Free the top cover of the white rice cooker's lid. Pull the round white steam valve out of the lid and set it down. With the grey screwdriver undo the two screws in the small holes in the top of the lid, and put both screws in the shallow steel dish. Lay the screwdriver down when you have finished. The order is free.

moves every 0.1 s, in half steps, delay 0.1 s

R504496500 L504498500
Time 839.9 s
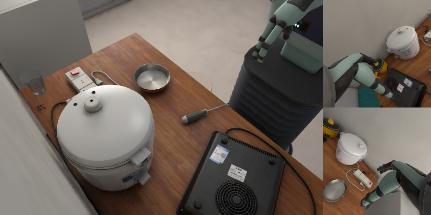C553 R489576439500600500424500435081t513490603i518589604m503590605e526577510 L556581350500600500576500565080t513510603i518411604m503410605e628537313

Rm500499500
Ri498500500m500484499
Ri496500500m500463488 L503496499
Ri496500500m501454468
Ri497500500m502466463
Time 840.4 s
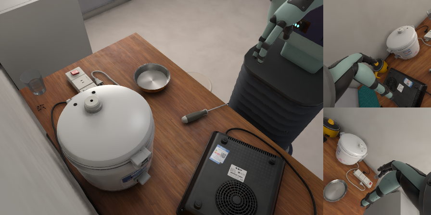C553 R489576439500600500424500435072t513490603i515589604m503561599e526577510 L556581349500600500576500565080t513510603i518411604m503410605e629537313

hold
hold
Rm500499494
hold
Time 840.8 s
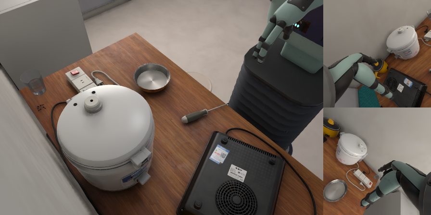C553 R489576439500600500424500435060t513489603i513589604m505537566e526577510 L556581349500600500576500565080t513510603i518411604m503410605e629537313

hold
Re490510493
Re483522489
Re482520487
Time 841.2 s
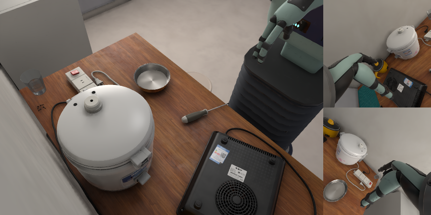C553 R489576439500600500424500435060t513489603i513589604m505536563e525578509 L556581349500600500576500565080t513510603i518411604m503410605e629537313

R500500491501498503500t500504501i500496501e485512486
R494506471504494506500t500510501i500491501e488498488
R489514448505488509500t500512503i500489503m500500499
R483520430506482514500t500502500i500498500e492464480
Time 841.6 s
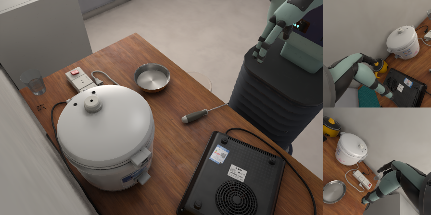C553 R487578435497600502426499433050t513496605i513582605m505536563e522580506 L556581350500600499576500565080t513510603i518411604m503410605e629537313

R477526418507480517500t500502500i500498500e472484462
R475528414507480517500t501518500i501481500m500500499e443526435
R474528407507478519500t501537497i502464496m500500497
R475528406507476519500t503545491i504457488
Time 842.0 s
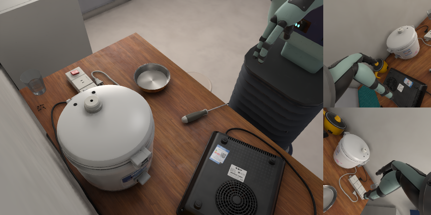C553 R481584417485599508437496422030t513509606i513567608m505537561e516577497 L556581349500600499576500565080t513510603i518411604m503410605e628537313

R478528407507478519500t499484499i499520498m500500502
R480528408507478519500t499489501i499514502m500500502
R477528409507478519500t499484501i499517502m500500502
R476528411507478519500t500492499i500507499
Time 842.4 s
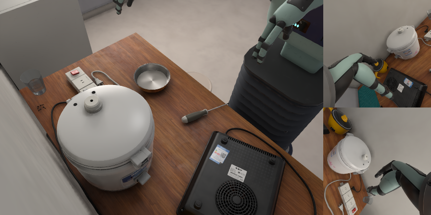C553 R475591397471595510452494413019t513517605i513562606m505536562e505587477 L556581349500600499576500565080t513510603i518411604m503410605e629537313

R475530410508478520500t500486500i500513500
R475530410508478520500t500485500i500514500e493546414
R476530411507478519500e499544415
R476530411507478519500
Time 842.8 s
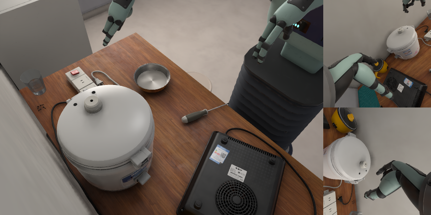C553 R468598377457590510468495405040t513503605i513576606m505536562e501596458 L556581349500600499576500565080t513510603i518411604m503410605e628537313

R476530411508478520500
R476530411507478521500
R476530417507478519500
R481524433504482515500
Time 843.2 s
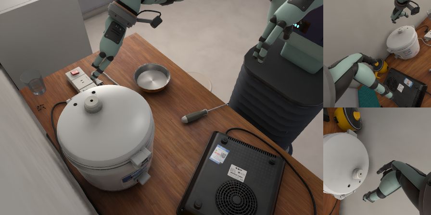C553 R462605357444583508484499401045t513500605i513578606m505536562e503601441 L556581349500600499576500565080t513510603i518411604m503410605e629537313

R487516454503488512500
R495506478
R500500496
hold
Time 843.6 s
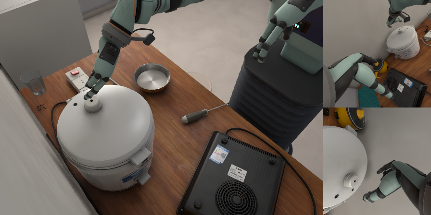C553 R459608348439579506492500400045t513500605i513578606m505536562e505601433 L556581349500600500576500565080t513510603i518411604m503410605e629537313

hold
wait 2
R504496502
hold
hold
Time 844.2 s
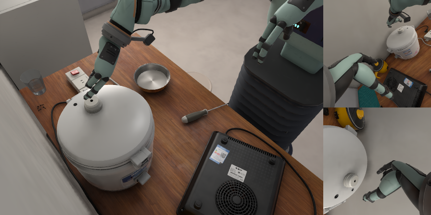C553 R459608348438579505492500400045t513500605i513578606m505536562e505601433 L556581349500600500576500565080t513510603i518411604m503410605e629537313

R499512502
R494532504t500506500i500496500
R489548504t500509500
R488554506t500504500i500496500
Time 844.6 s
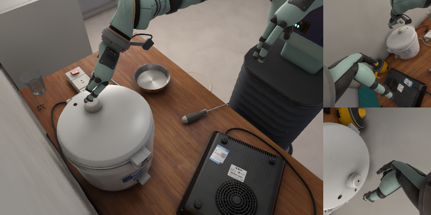C553 R457613348438579505492500400041t513503605i513576606m505536562e505603433 L556581349500600500576500565080t513510603i518411604m503410605e629537313

R491548505t500503500i500496500
R496540503t500502500i500496500
R501530503i500497500
R502520501t500503500i500496500
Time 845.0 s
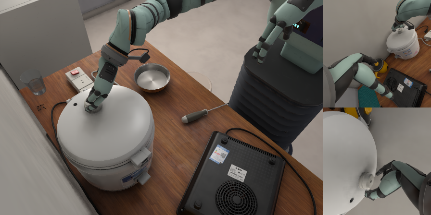C553 R455624349438579505492500400034t513507605i513571606m505536562e506609435 L556581349500600500576500565080t513510603i518411604m503410605e629537313

R502508501t501518498i501481498m500500498
Rt500501500i500497500m500500501
R504498502i500505500m500500501
Rt500493500i500508500
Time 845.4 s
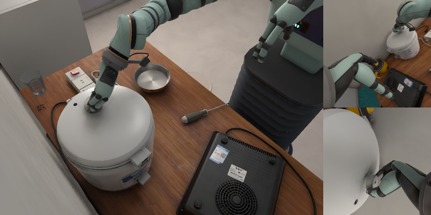C553 R455626349438579505492500400025t513513605i513565605m505536562e506611436 L556581349500600500576500565080t513510603i518411604m503410605e629537313

Rt500496500i500505500
Rt500499500i500501500
Rt500506500i500495500
Rt500505500
Rt500505500i500495500
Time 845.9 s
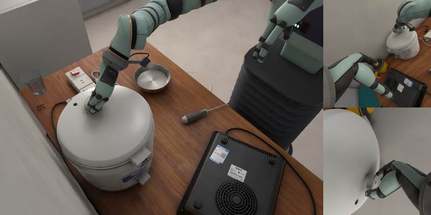C553 R455627349438579505492500400030t513510605i513569605m505536562e506611436 L556581349500600500576500565080t513510603i518411604m503410605e629537313

Rt500504500i500495500
Rt500504500i500495500
Rt500499500i500499500
Rt500509498i501490498m500500499
R502496501t501520495i502480495m500500497
Rt502527492i503473491
Ri503474492m500500497
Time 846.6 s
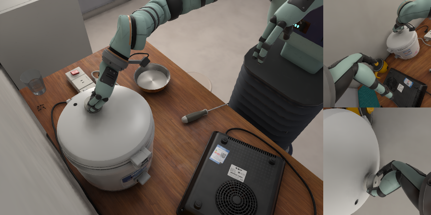C553 R455627349438579505492500400021t513516604i513563605m505537561e506611436 L556581349500600500576500565080t513510603i518411604m503410605e629537313

Rt502527492i504473491m500500497
hold
Rm500500497
hold
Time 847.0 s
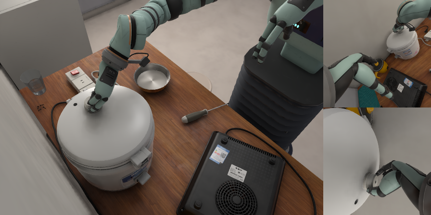C553 R455626349438579505491500400021t514516604i515563605m505537557e506611436 L556581349500600500576500565080t513510603i518411604m503410605e629537313

hold
Rm500500498
hold
hold
Rm500501499
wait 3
R504492500
R504488500t503527492m500500499
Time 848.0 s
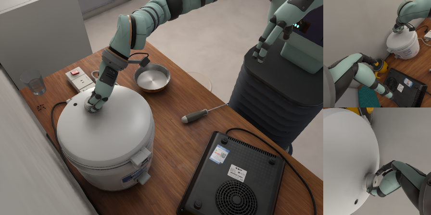C553 R455626349438579505491500400021t514516604i516563605m505538553e506611436 L556581349500600500576500565080t513510603i518411604m503410605e629537313

R504484502
R504480502
R504476502
R504472502
